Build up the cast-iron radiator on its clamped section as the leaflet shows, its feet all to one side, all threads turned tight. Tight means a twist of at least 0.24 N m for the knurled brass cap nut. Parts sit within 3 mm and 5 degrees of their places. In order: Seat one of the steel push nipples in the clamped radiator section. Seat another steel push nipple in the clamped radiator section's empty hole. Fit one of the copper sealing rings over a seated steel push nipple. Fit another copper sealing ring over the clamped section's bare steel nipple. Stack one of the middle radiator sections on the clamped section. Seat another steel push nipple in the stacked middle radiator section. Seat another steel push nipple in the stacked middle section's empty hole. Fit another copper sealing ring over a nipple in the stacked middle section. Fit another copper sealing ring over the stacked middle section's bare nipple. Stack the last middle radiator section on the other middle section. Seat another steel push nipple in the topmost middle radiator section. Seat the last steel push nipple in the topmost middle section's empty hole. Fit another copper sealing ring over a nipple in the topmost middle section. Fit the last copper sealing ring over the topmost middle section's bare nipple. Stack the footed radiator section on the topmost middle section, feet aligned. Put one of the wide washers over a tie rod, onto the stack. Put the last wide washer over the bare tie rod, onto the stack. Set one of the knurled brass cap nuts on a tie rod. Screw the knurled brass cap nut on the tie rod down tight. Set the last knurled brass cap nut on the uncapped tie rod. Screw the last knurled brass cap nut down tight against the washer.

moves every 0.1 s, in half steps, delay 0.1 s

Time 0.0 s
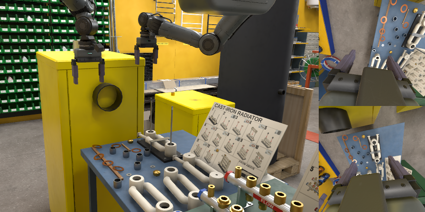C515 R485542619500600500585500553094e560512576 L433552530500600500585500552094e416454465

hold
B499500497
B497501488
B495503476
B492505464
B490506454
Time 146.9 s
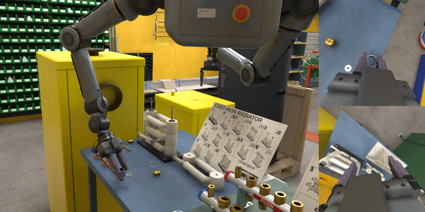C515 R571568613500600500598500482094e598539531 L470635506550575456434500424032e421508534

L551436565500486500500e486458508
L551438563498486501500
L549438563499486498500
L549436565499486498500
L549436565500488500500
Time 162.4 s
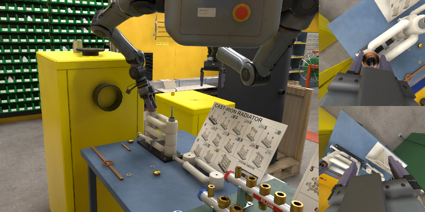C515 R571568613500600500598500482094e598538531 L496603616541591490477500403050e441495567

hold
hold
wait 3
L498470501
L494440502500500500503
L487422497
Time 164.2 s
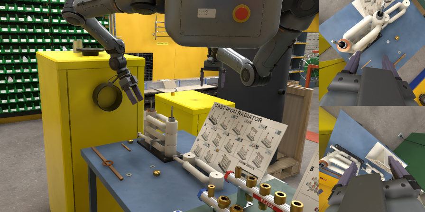C515 R571568613500600500598500482094e598539531 L476588589549586482467499406066e418483546

L458572437496508493500
L458572437496508493500
L458572439498506492500
L458572437498506492500
L458572437498506494500
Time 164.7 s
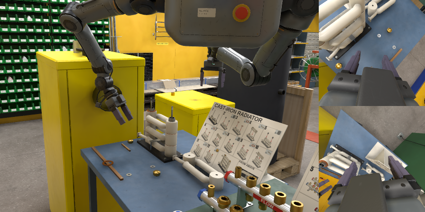C515 R571568613500600500598500482094e598539531 L465609572554581476461499408066e418490543

L458572439498506494500
L458572437496508493500
L458572437496508493500
L461570442498506494500
L471562456499504496500
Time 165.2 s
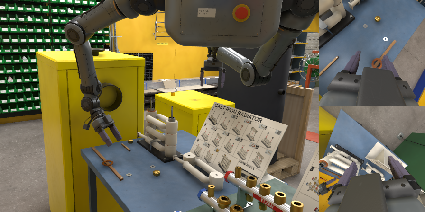C515 R571568613500600500598500482094e598539531 L453629554558576470454499411066e423503543

L485552475499502498500
L493530491
hold
hold
L501500502
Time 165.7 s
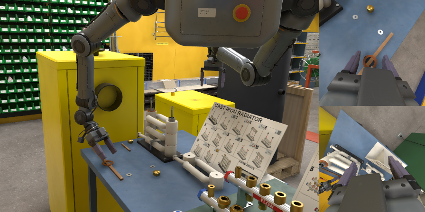C515 R571568613500600500598500482094e598539531 L449640548559574468452500412066e428513542

hold
hold
hold
L500516500
L500532500
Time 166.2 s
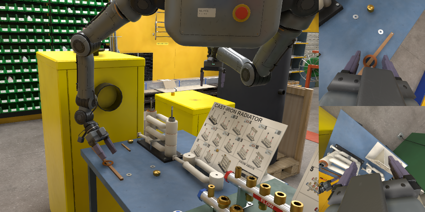C515 R571568613500600500598500482094e598539531 L448640548559575468453500412066e428513542

L502534499501500498500
L500526500
L498518501500500500500
L500512500
L502508499
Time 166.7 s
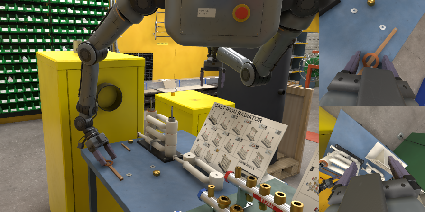C515 R571568613500600500598500482094e598539531 L449648548559574468452500412066e434522542

L500506500
hold
hold
L498500501500500500482
hold
hold
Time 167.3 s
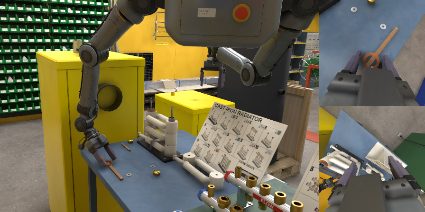C515 R571568613500600500598500482094e598539531 L449649548559574468452500412066e436524542

hold
hold
hold
L500500500500500500494
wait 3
L507472502500502500500
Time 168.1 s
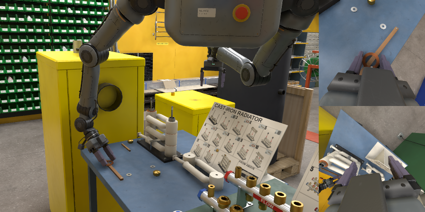C515 R571568613500600500598500482094e598539531 L449649548559574468452500412051e436524542

L516442506500506500500
L533426514500512500500
L556424516500518500500e472422533
L569424518500522500500
L567424519498522499500
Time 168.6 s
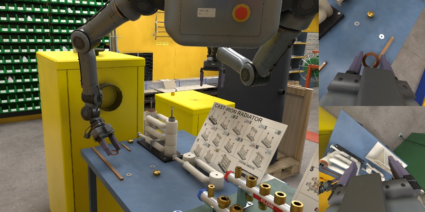C515 R571568613500600500598500482094e598539531 L456634550556575464445501416051e427507546

L566424519498522499500
L566426521498524499500
L566426521500524500500
L568426521500522500500
L566424519498522499500
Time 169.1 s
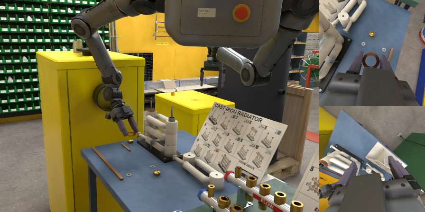C515 R571568613500600500598500482094e598539531 L475613556547575452428500430051e426494553

L566426521498522499500
L568426521500522500500
L568426521500522500500e533470543
L566426521498524501500
L567428523498522501500
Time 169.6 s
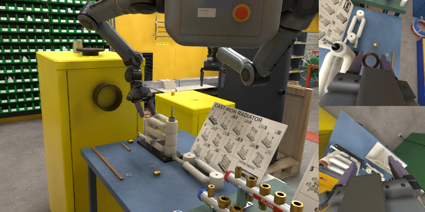C515 R571568613500600500598500482094e598539531 L493592562536575444415500447051e432486562

L573436523499522498500
L577448524499522498500
L578470526498520501500
L569492524498518501500
L545518514500512500500
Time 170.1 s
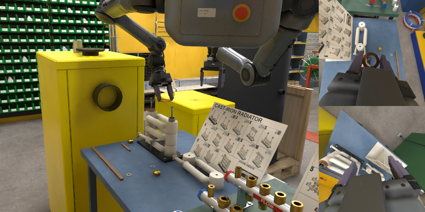C515 R571568613500600500598500482094e598539531 L513577569523574437406500466051e448480575

L522536506
L506528500
hold
L499502502
hold
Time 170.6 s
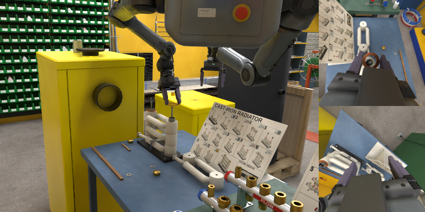C515 R571568613500600500598500482094e598539531 L520582570519574436404500471051e458484580

L500506500500502500500
L500534500
L501564502e528528505
L500570500
L501558502
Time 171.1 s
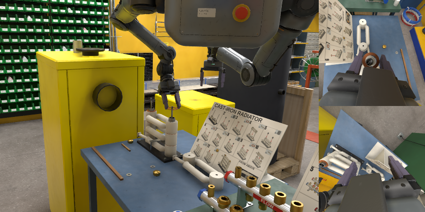C515 R571568613500600500598500482094e598539531 L520590571519574435404500472051e462488580

L500534500
hold
hold
hold
hold
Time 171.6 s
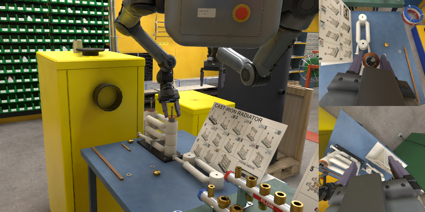C515 R571568613500600500598500482094e598539531 L520598571519574436404500472051e465492581

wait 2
L499506502
L499512502
L500516500
L500516500
L500514500
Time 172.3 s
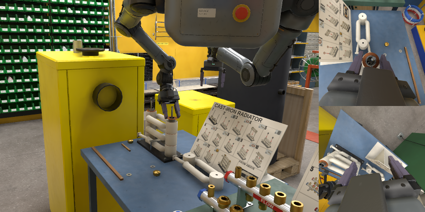C515 R571568613500600500598500482094e598539531 L520600571519574436404500472051e466493580

L500510500
L500506500
hold
hold
L500500500501500498512
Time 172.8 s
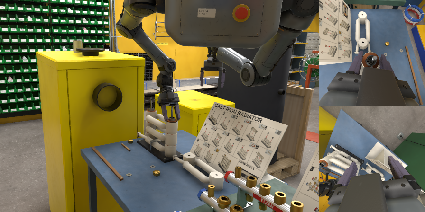C515 R571568613500600500598500482094e598539531 L520602571519574436404500472051e467495580

hold
L500500500500500500500
hold
hold
hold
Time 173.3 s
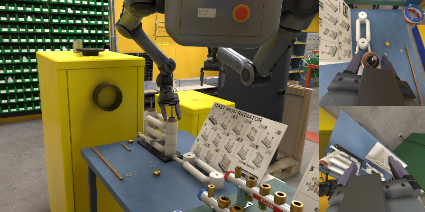C515 R571568613500600500598500482094e598539531 L520602571519574436404500472063e467495580

hold
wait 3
L499470502
L499440504500500500460
L499426504502500499460
L507430496504498501460
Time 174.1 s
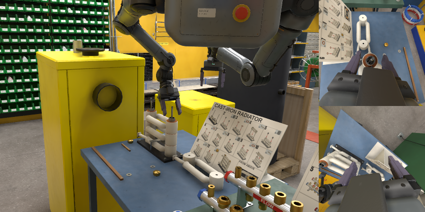C515 R571568613500600500598500482094e598539531 L520593572519575436404501472063e464491580

L523456471510496506500
L543482446519496507500
L557498428523494508460e488504493
L559506421527492509469e509512502
L556526426530492510500e531524508
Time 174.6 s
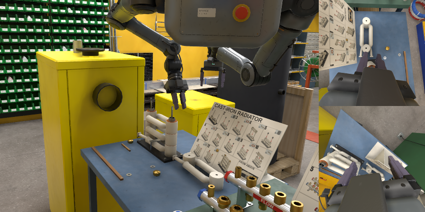C515 R571568613500600500598500482094e598539531 L530586559517585450406500467023e456486579

L553548436530492510500e551538511
L537576454530490512500e562552508
L521596471530490512500e565562501
L516606481528492511500
L513606486528492513500
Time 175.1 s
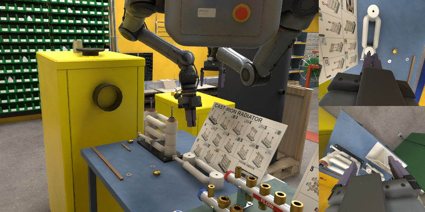C515 R571568613500600500598500482094e598539531 L540605546510597477409500459009e470498580

L513606488528492513500
L511602487526494511500
L506586490519496507500e553554473
L503564497512498505500
L501534502
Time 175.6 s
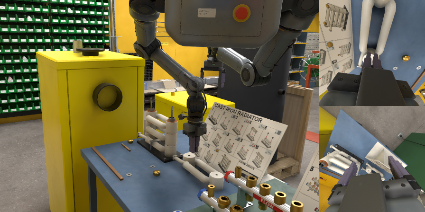C515 R571568613500600500598500482094e598539531 L543631542501600499411500454009e488517574

hold
hold
hold
hold
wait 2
L510510483500498500500
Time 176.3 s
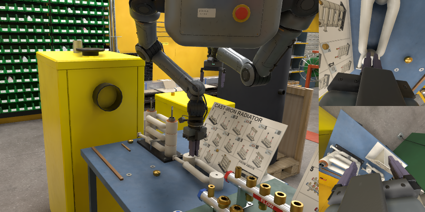C515 R571568613500600500598500482094e598539531 L543634542500600500411500454009e490519572

L518522468
L523526456
L522526461
L517528470
L511528480
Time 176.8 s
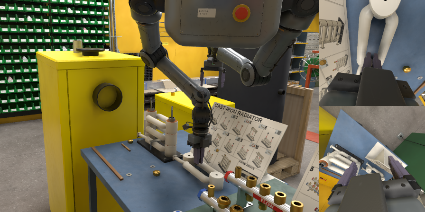C515 R571568613500600500598500482094e598539531 L548640534500600500412500453009e495525568

L504526491
L501524498e498516484
L500522500e491518484
L498520501500500500515e492516486
L500512500
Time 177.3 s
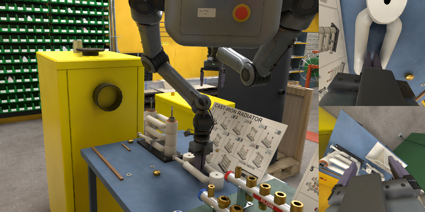C515 R571568613500600500598500482094e598539531 L549647532500600500412500453009e497530563

L500500500
hold
hold
L500500500
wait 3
L500468500
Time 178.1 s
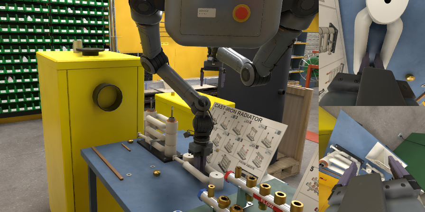C515 R571568613500600500598500482094e598539531 L549648532500600500411500453018e496531562

L500436500
L505408503
L505398503
L504392501e491458534
L502388501e498454536
